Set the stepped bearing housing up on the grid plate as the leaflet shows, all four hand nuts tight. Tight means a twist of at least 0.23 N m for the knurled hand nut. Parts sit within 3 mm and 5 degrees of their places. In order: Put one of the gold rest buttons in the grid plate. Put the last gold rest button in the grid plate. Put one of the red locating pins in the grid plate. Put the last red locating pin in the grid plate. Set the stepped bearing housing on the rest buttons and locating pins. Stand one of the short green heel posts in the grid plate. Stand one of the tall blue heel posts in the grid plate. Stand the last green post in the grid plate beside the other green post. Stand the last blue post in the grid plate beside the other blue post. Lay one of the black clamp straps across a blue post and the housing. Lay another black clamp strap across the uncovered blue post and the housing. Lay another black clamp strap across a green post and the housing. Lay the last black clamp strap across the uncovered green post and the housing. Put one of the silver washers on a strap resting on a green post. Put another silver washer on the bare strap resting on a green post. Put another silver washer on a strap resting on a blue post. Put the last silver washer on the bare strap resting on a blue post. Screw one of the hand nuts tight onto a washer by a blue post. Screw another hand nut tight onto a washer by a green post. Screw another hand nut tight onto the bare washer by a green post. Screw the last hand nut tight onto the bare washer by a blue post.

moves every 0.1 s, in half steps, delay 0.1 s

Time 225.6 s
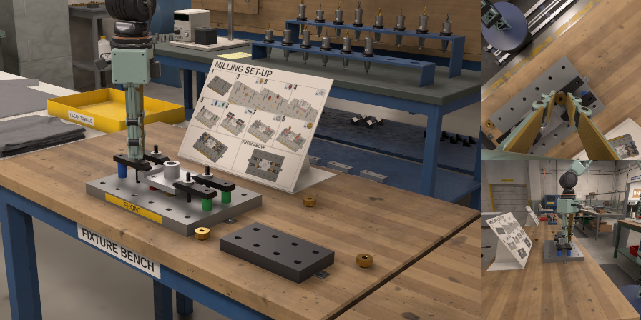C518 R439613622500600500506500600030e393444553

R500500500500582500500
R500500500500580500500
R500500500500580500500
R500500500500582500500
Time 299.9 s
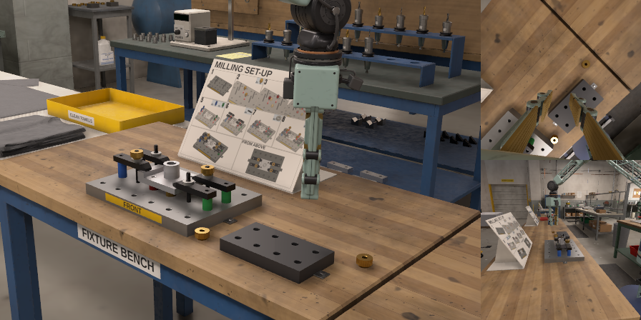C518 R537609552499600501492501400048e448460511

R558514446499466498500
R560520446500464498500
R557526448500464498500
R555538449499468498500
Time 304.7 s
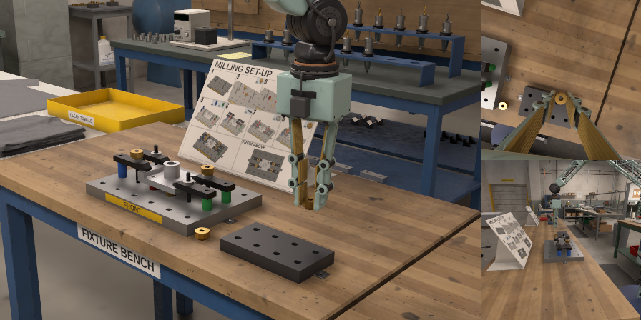C518 R535613548501600500582499443029e447459509

R439488541499462504500
R439490541499462504500
R439492541501464502500
R439494543501464502500
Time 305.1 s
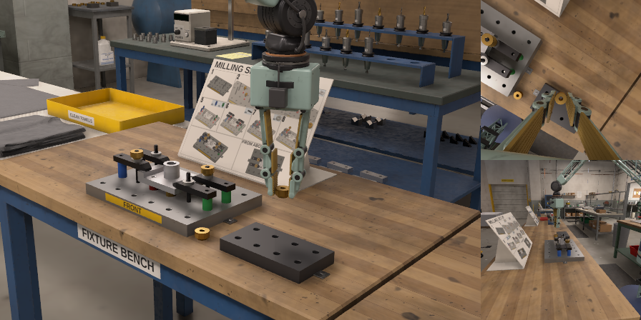C518 R520611558501600500596499472029e439453514

R439492541500462502500
R439492541500462502500
R439494543500464502500
R439492543501464502500
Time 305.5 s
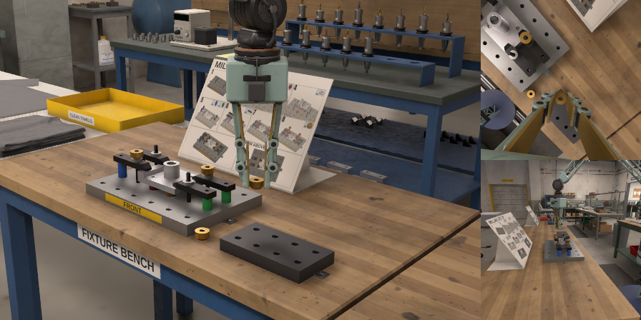C518 R509610566501600500600499496029e432448520

R439494541501464504500
R439494541501462502500
R441494542500462502500
R439494541500462502500
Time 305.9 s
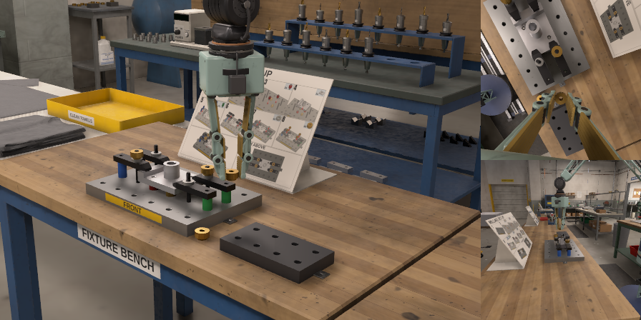C518 R494608576501600500596499527029e424444524

R439494541500464502500
R439494541501464502500
R441492542501464502500
R449496535501468502500
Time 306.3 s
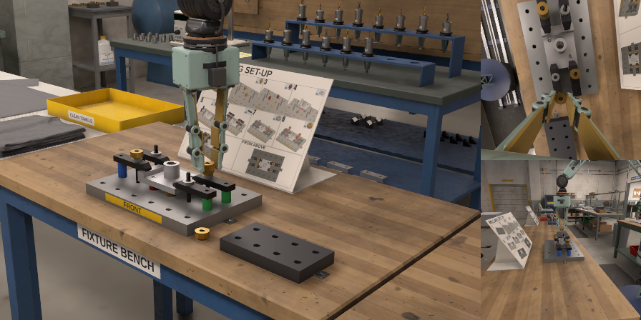C518 R481607585501600500585499553029e416441530

R456496529501474502500
R468496521501480502500
R478498515500486502500
R488504507
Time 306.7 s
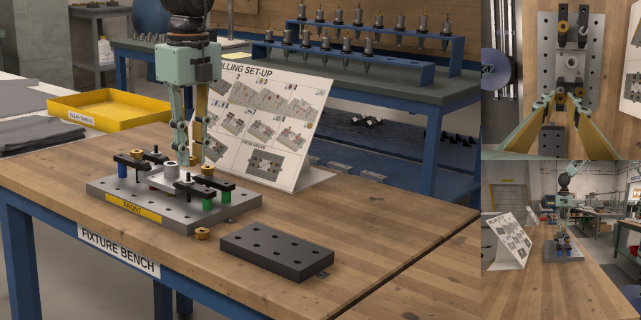C518 R473606590501600500575499566029e411439533

R495508503500498502500
hold
R500502500
hold
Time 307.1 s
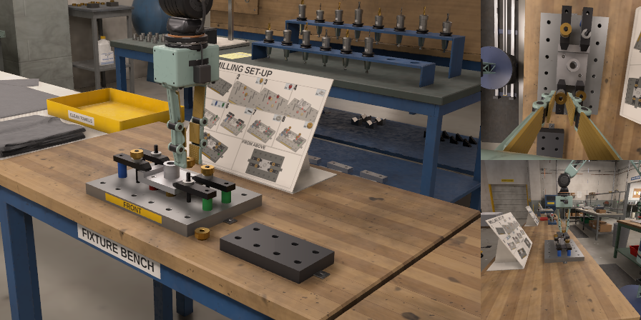C518 R472607591500600500573500569029e411440534

hold
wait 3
R500506500
R500516502
R500524502
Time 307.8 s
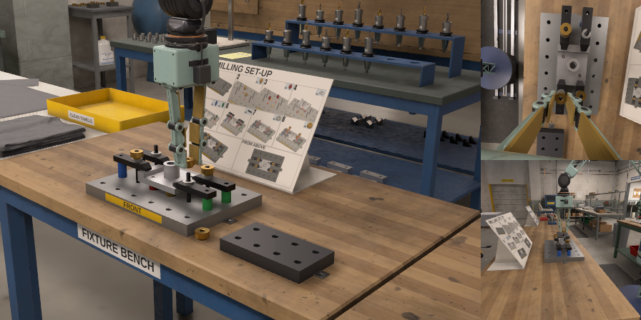C518 R472608591500600500573500569029e411440534

R500526500
R500524500
R500522500
R500512500
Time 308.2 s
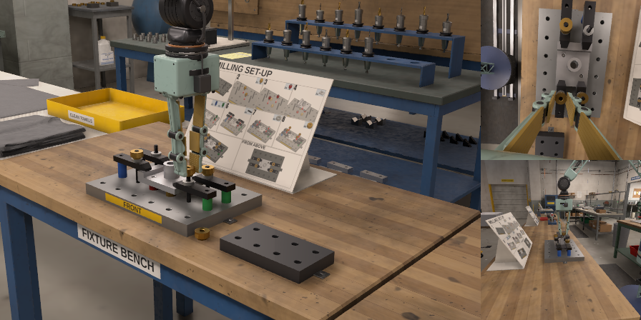C518 R472612592500600499573500569029e413443536

hold
hold
R500502500500534500500
R500502500500570500500
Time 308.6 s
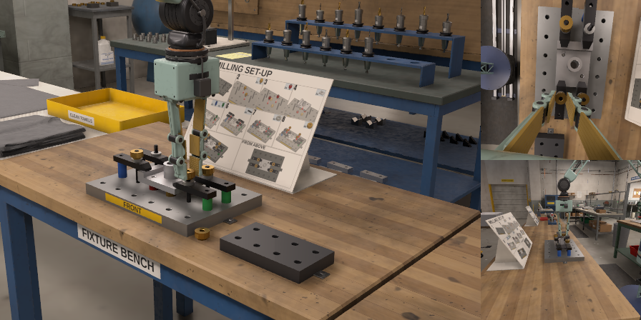C518 R472614592500600500573500569029e413444537

R500502500500584500500
R500502500500584498500
R500502500500582500500
R500502500500582500500
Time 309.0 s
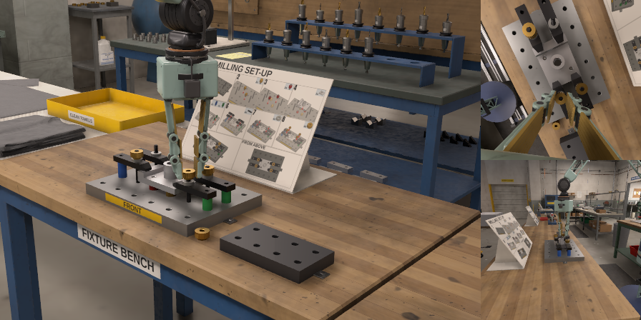C518 R472614592500600500598500519029e413444537

R500502500500584500500
R500502500500584500500
R500502500500584500500
R500502500500582500500
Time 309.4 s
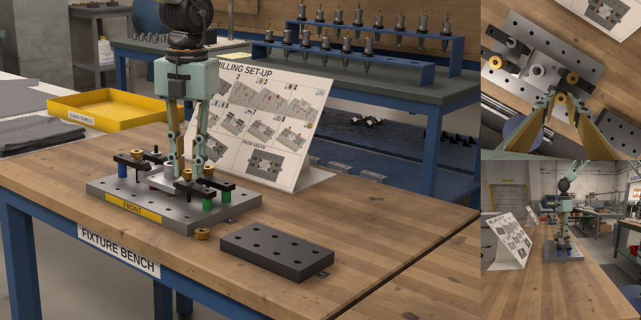C518 R472615592500600500594500465029e413444537

R500502500500582500500
R500502500500582500500
R500502500500584500500
R500502500500584500500
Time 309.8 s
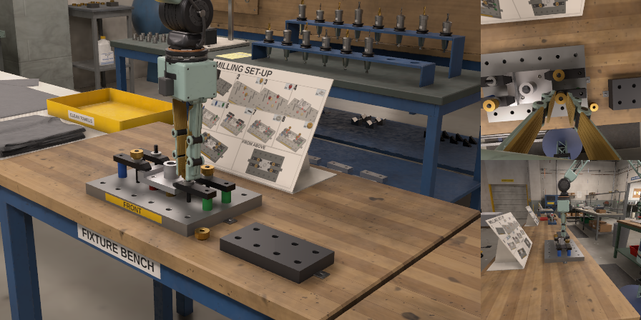C518 R472615592500600500550500413029e414444537

R500502500500582500500
R500502500500582500500
R500502500500584500500
R500502500500582500500
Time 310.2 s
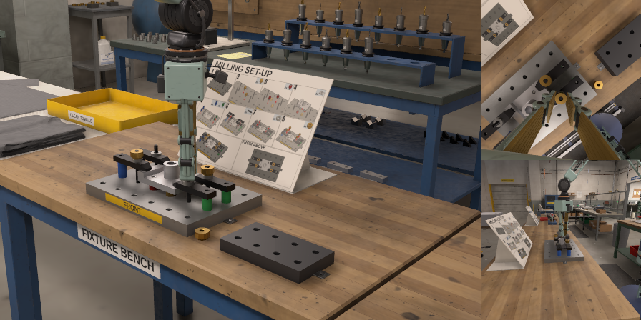C518 R472615592500600500498500400029e413444536

R500502500500582500500
R500502500500584500500
R500502498500584500500
R500502498500582500500
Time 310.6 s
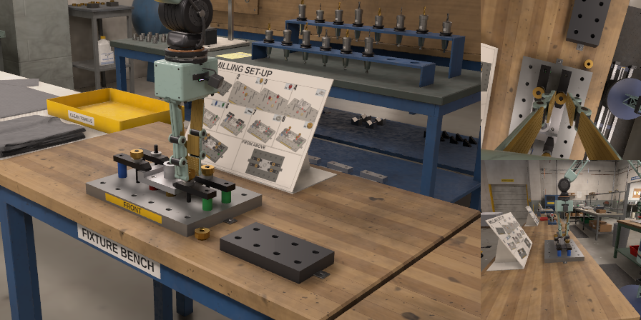C518 R472615592500600500433500425029e413444536

R500502500500582500500
R500502500500582500500
R500502500500582500500
R500502498500584500500
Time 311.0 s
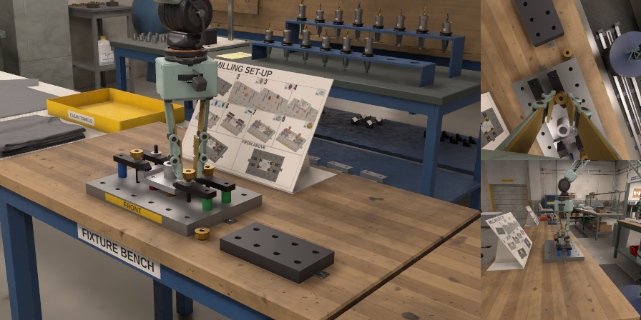C518 R472615592500600500403500478029e413444537

R500502498500584500500
R500502498500584500500
R500502500500566500500
R500502500500534502500
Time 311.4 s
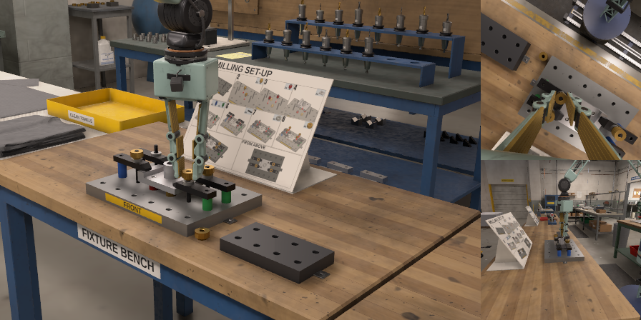C518 R472615592500600500405500532029e413444537

hold
R500502498500500500500
hold
hold
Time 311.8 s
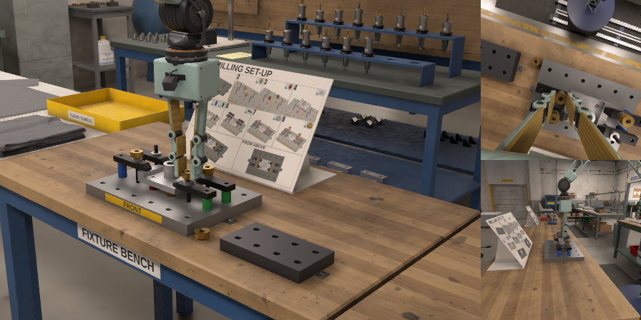C518 R472615592500600500415500553029e413444537

R500502500500498500510
R500502500500498500509
hold
hold
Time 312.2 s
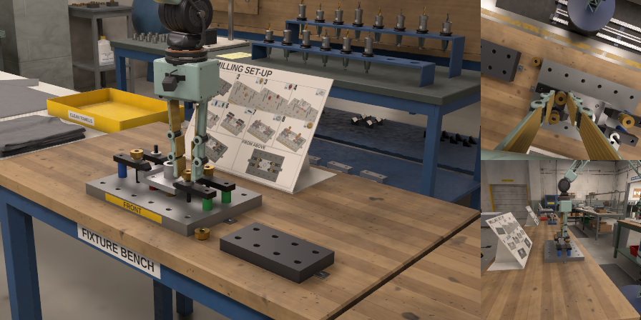C518 R472615592500600500415500553035e413444537

R500500500500484500500
R500500500500452500500
R500500500500428500500
R500498500500418500500
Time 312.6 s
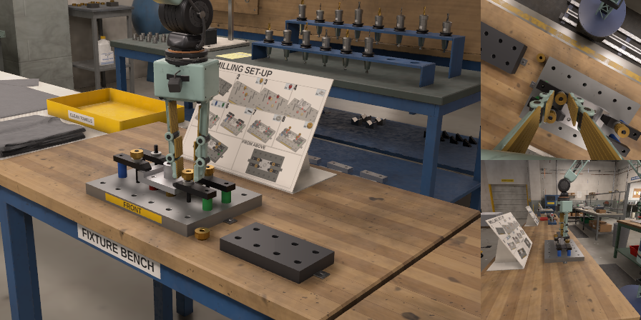C518 R472615592500600500408500539038e414444537

R500500500500418500500
R500500500500418500500
R500500500500418500500
R500500500500418500500
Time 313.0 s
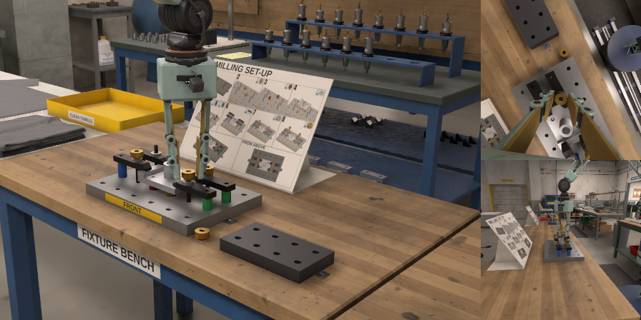C518 R472615592500600500402500479038e414444537

R500500500500420500500
R500500500500420500500
R500500500500418500500
R500500500500418500500
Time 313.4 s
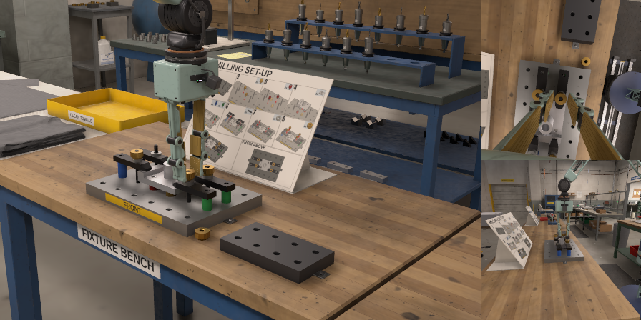C518 R472615592500600500438500421038e413444537

R500500500500418500500
R500500500500418500500
R500500500500420500500
R500500500500420500500
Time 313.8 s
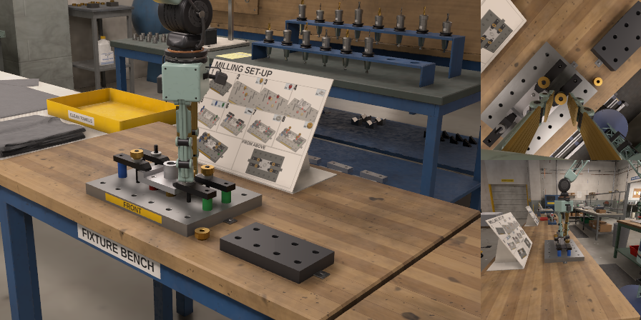C518 R472615592500600500488500401038e413444537

R500500500500418500500
R500500500500418500500
R500500500500418500500
R500500500500420500500
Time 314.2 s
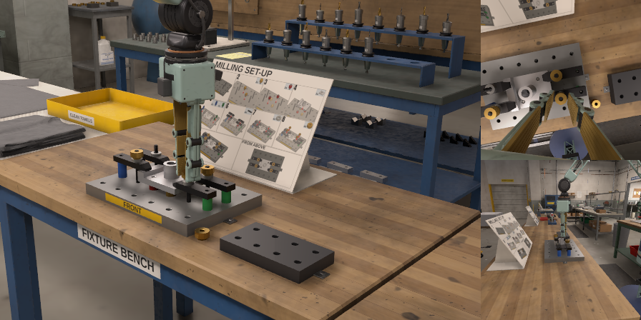C518 R472615592500600500547500412038e414444537

R500500500500420500500
R500500500500418500500
R500500498500418500500
R500500498500418500500
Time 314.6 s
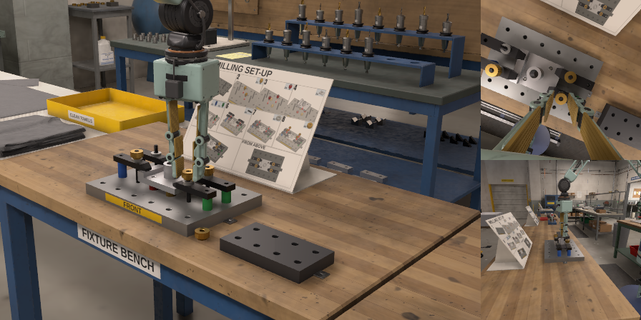C518 R472615592500600500592500462038e414444537

R500500500500418500500
R500500500500418500500
R500500500500420500500
R500500500500420500500
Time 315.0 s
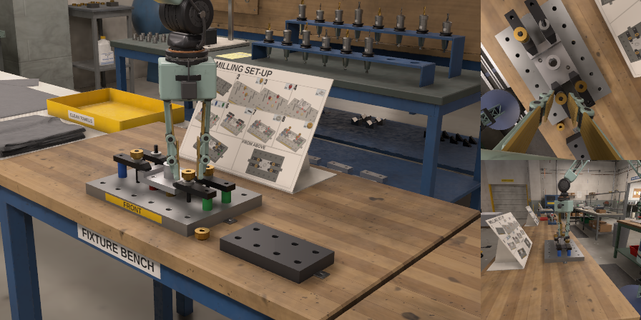C518 R472615592500600500597500522038e414444537

R500500500500418500500
R500500500500418500500
R500500500500418500500
R500500500500418500500
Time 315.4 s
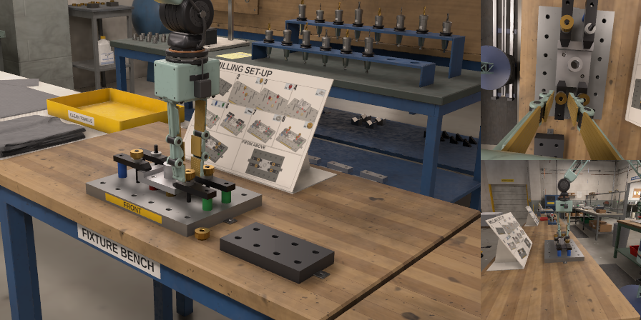C518 R472615592500600500567500574038e414444537

R500500500500420500500
R500500500500420500500
R500500500500418500500
R500500500502418500500
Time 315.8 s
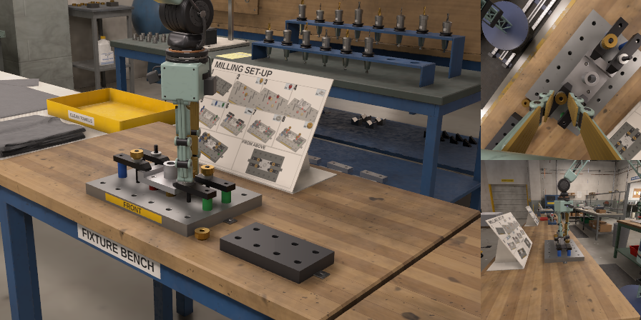C518 R472615592500600500512500599038e414444537

R500500500502418500500
R500500500500422500500
R500500500500450500500
R500500500500482500500
